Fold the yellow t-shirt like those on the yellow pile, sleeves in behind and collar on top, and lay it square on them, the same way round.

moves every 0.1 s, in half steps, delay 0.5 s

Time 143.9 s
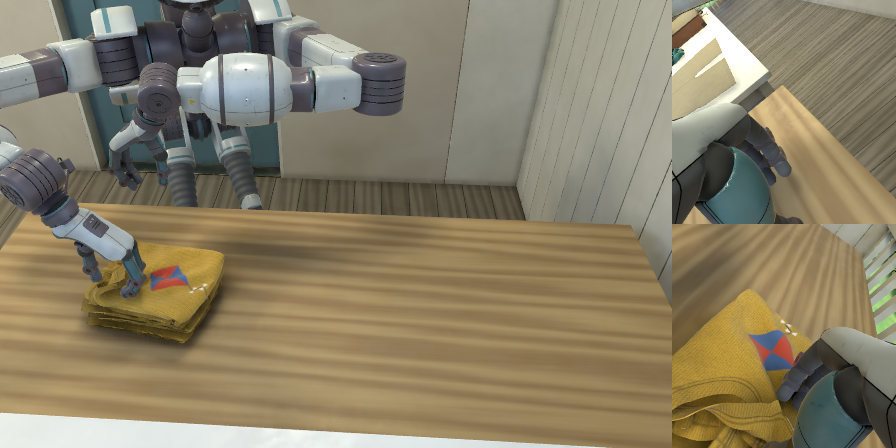C538 R396705469484599504596517479047t522524653i530592655m506592654e283645529 L398693537514599497597486479047t521476653i530408654m506408654e526642551

R468500507
R470502507
R470502507
R470502507501500502500
R470500507
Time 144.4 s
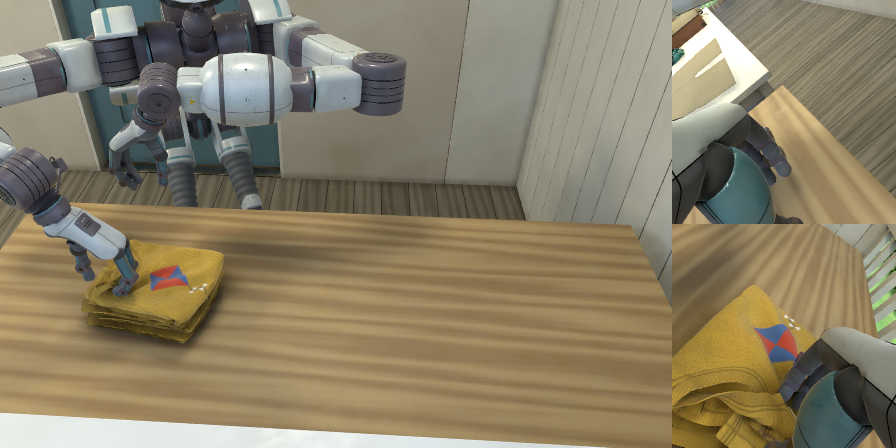C538 R391705470484599504596517479047t522524653i530592655m506592654e280646532 L398693537514599497597486479047t521476653i530408654m506408654e526642551

R470500507
R470502507
R470502507
R470502507
R474502505e484500518
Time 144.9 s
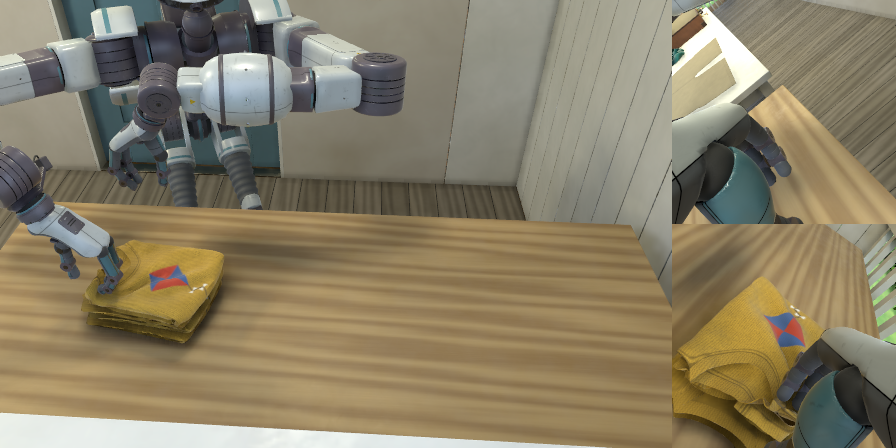C538 R383706472483599504596517479047t522524653i530592655m506592654e275648538 L398693537514599497597486479047t521476653i530408654m506408654e526642551

R480502504e488498512
R487502501e492500508
R492502501e495502504
Re498500501
hold
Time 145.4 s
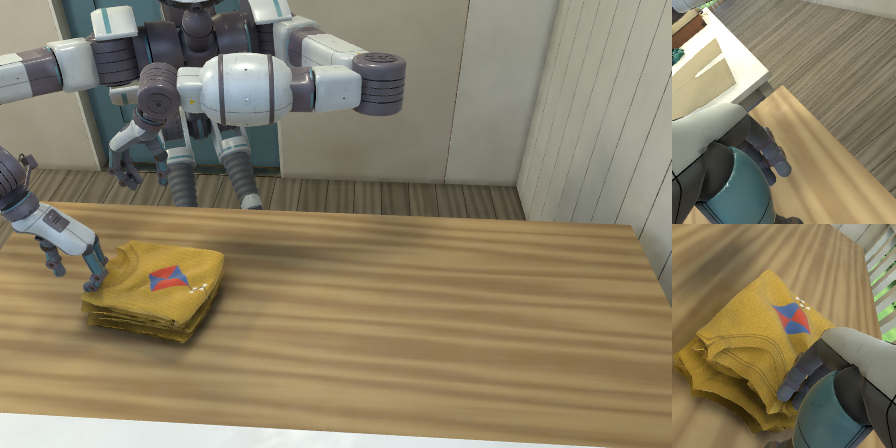C538 R376706473483598504596517479047t522524653i530592655m506592654e270650543 L398693537514599497597486479047t521476653i530408654m506408654e526642551

hold
R496498502
R491494504
R484486509
R482478514
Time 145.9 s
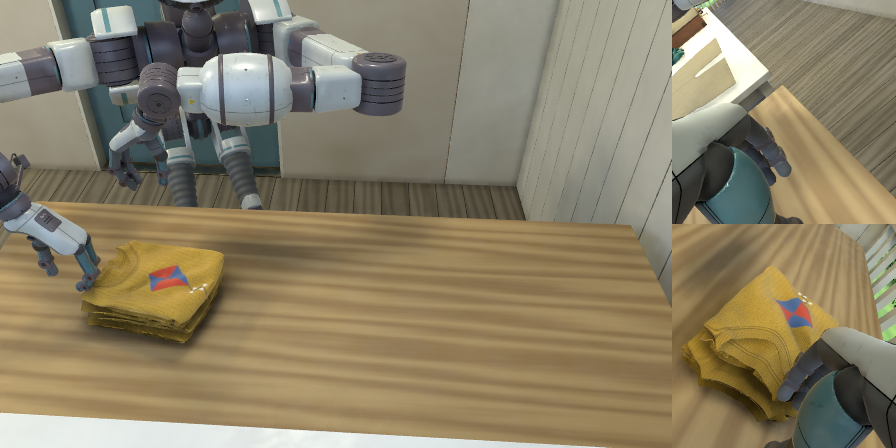C538 R372706474483598504596517479047t522524653i530592655m506592654e268650545 L398693537514599497597486479047t521476653i530408654m506408654e526642551

R488476518
R496476521
R505478522
R511480524
R519482529
R524482529
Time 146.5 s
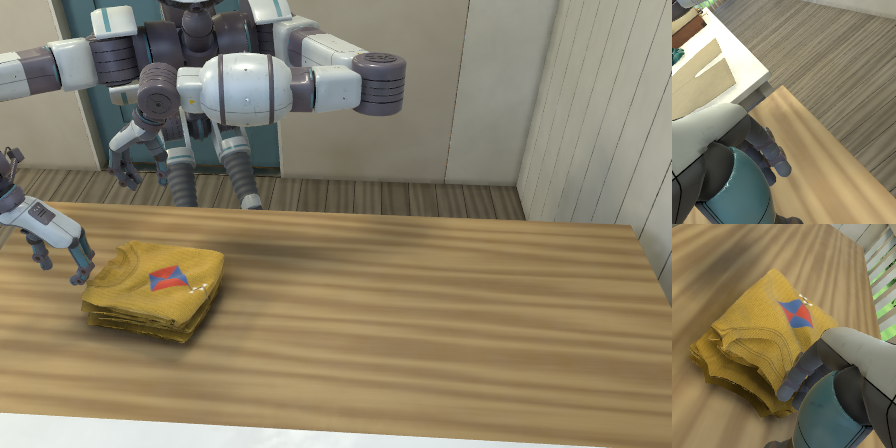C538 R369703476483598504596517479047t522524653i530592655m506592654e266650548 L398693537514599497597486479047t521476653i530408654m506408654e526642551

R524484524
R517490514
R510496507
hold
hold
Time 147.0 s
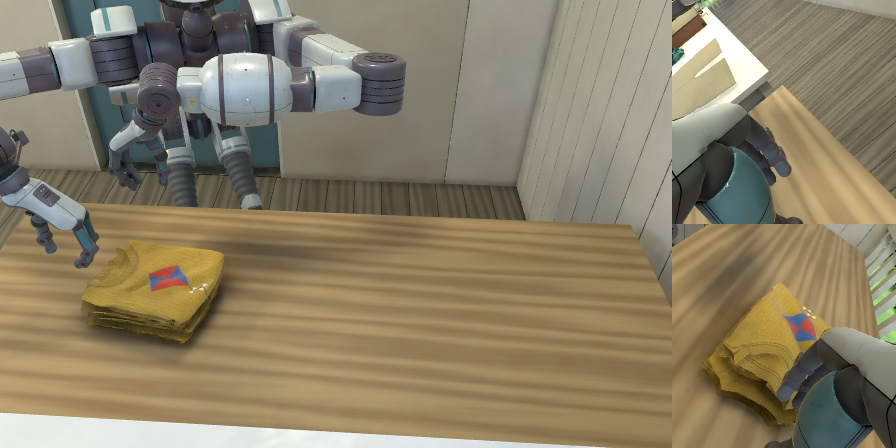C538 R372698483483598504596517479047t522524653i530592655m506592654e265650550 L398693537514599497597486479047t521476653i530408654m506408654e526642551

hold
R503500503 L504498500t500504500i500496500m500496500
R507500506 L512496501t500508500i500493500m500493500
R512500512 L523492503t500510500i500490500m500490500
R518502516 L535488504t500511500i500489500m500489500e533498520
R525504522e504492498 L549484507t500511500i500489500m500489500e542492530
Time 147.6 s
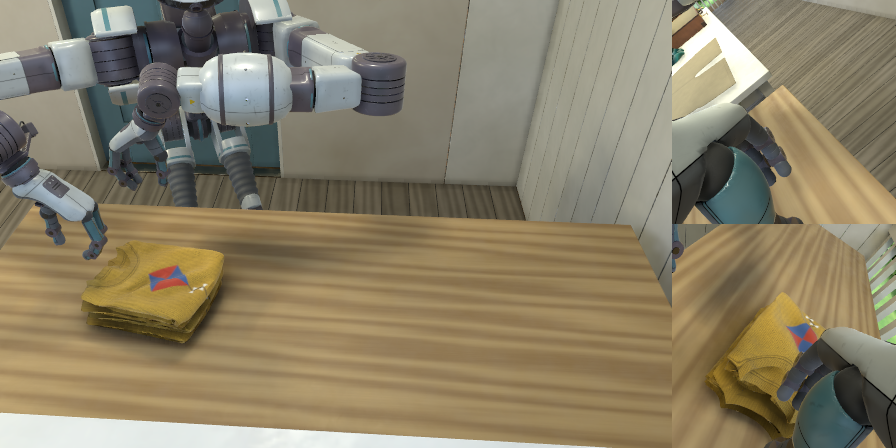C538 R375696485483598504596517479047t522524653i530592655m506592654e266649549 L398693537514599497597486479047t521476653i530408654m506408654e526642551

R530504524 L560482506t500512500i500489500m500489500e551496536
R531504526 L562480507t500512500i500489500m500489500e552500538
R529508526 L562480507t500512500i500489500m500489500e550500539
R526508524 L562480506t500511500i500490500m500489500e548500540
R526508524 L562478507t500511500i500493501m500489500e547496543
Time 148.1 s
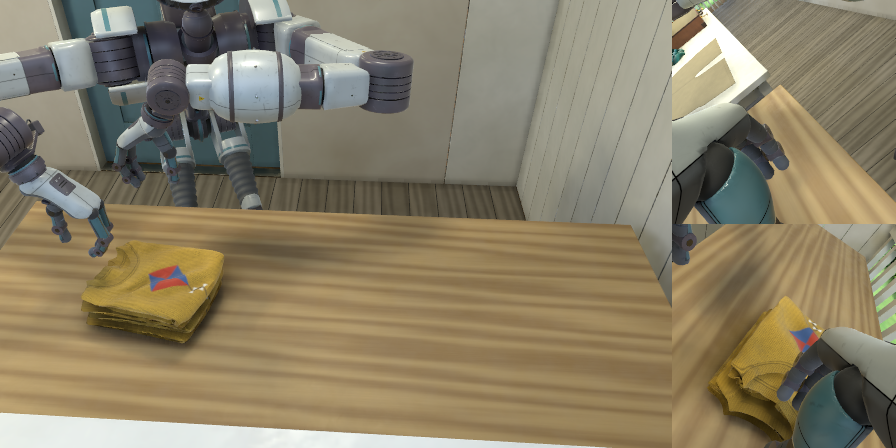C538 R378696488483598504596517479047t522524653i530592655m506592654e266649549 L403692537513599497597486479071t521487653i530396654m506396654e530642553

R528514525 L562480507502500499500t501510499i500491499m500490500e545496543
R528516525 L564480507i500493499m500493500
R525520522 L564480507
R518524516 L562480507
R509524509 L562480507e541498548
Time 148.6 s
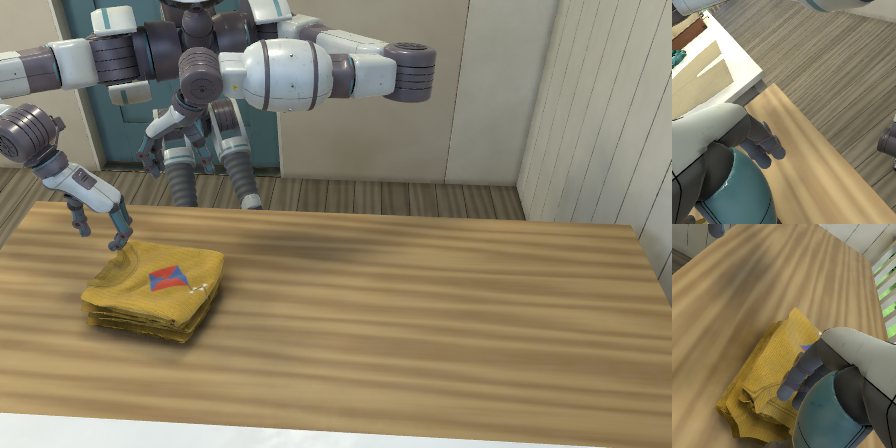C538 R385698494483598504596518479047t522524653i530592655m506592654e268648546 L419686539513599497597486479108t521506653i530378655m506378655e543642563

R503522503 L560482506e535494546
R500520500 L551482506
R500516500 L541486504
R500510500 L528490503
R500506500 L516496502
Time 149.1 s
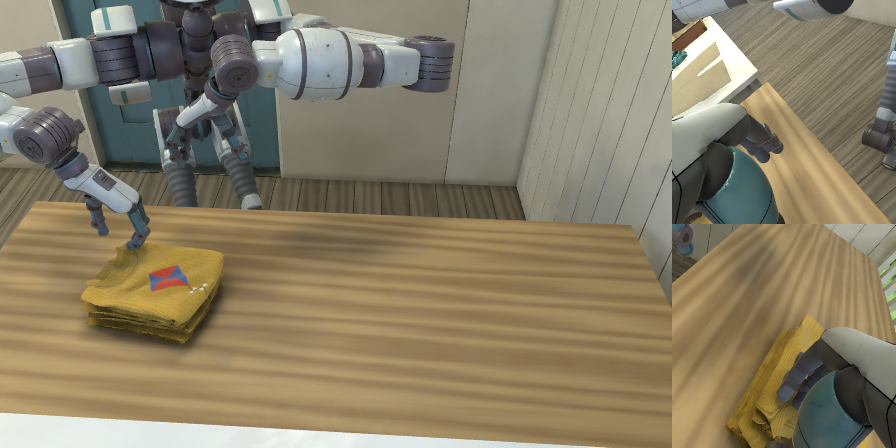C538 R391703500483598504596518479047t522524653i530592655m506592654e270648544 L436681541513599497597487479119t522514652i530370653m506370655e555642575

L507498501
hold
hold
hold
hold
